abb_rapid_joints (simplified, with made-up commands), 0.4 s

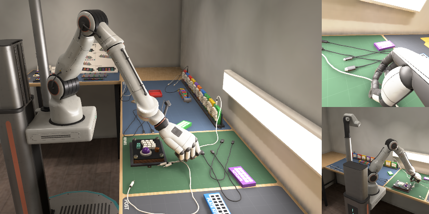R joints 36 30 118 -54 -16 79, 610 -283 17, 24 25 -94, 74 -67 1, 0, tips 25 57 155, 27 74 157, 9 63 90, -14 59 80, -31 59 73. Torso joints 498. Base. Camera 350 -1356 659, 12 93 -35, 99 -13 1
MoveAbsJ [35.9,29.6,117.5,-54.2,-16.4,79.3], v10, fine, tool0;
g_MoveTo 0.0;
Set_thumb [25.2,56.8,154.5];
Set_index [27.2,73.7,157.3];
Set_middle [9.0,63.4,89.8];
Set_ring [-14.3,59.3,80.3];
Set_little [-30.9,58.9,72.6];
Set_torso [498.3];
Set_base [0.0,0.0,0.0];

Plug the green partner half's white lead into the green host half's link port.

MoveAbsJ [30.6,27.2,117.0,-55.6,-11.6,82.8], v150, fine, tool0;
Set_thumb [24.8,62.7,151.5];
Set_index [27.5,66.8,153.3];
Set_middle [9.0,64.4,89.4];
Set_ring [-14.3,61.3,79.3];
Set_little [-30.7,59.6,72.0];
Set_base [0.0,0.2,0.0];
